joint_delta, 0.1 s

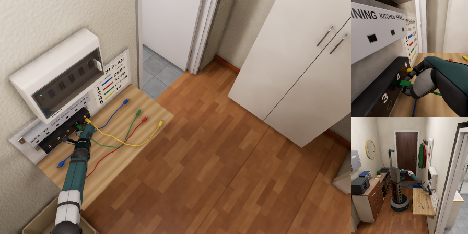R joints 97 64 54 2 63, -5 -850 115, 47 -61 -64, -79 -61 1, 6, tips 15 31 124, 19 60 126, 7 45 62. Torso joints 614. Base. Camera -215 -184 1373, -20 -45 -87, -97 22 11

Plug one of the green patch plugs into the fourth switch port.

R500500499500500508t501492500i500509500m500500502 B500500500
